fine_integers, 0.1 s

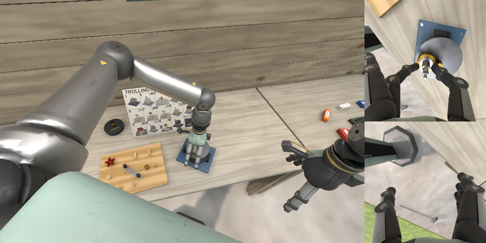R 350 -236 1182, 0 1 -100, 97 -26 -1, 126, tips 0 -75 145, 23 74 147, 0 74 147, -23 74 147. L 468 78 977, -6 0 -100, 100 4 -6, 25, tips 0 22 145, 23 -100 132, 0 -20 147, -23 -100 132. Base. Head 20 51. Camera 127 25 1611, 59 22 -78, 34 -94 0
34951,-23583,118216,-24892,-19035,0,12610,0,-7531,14509,2303,7364,14673,0,7364,14674,-2303,7365,14673,46829,7751,97750,-21488,-22380,669,2479,0,2224,14498,2303,-9993,13166,0,-2026,14657,-2303,-10004,13157,0,0,0,3502,8900

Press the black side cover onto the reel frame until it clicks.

34952,-23573,118220,-24892,-19036,-2,12610,0,-7528,14510,2303,7360,14675,0,7360,14675,-2303,7360,14675,46817,7732,98175,-21488,-22383,668,2882,0,2524,14498,2303,-10190,12954,0,-2426,14657,-2303,-10272,12971,-10,-14,1,3484,8899
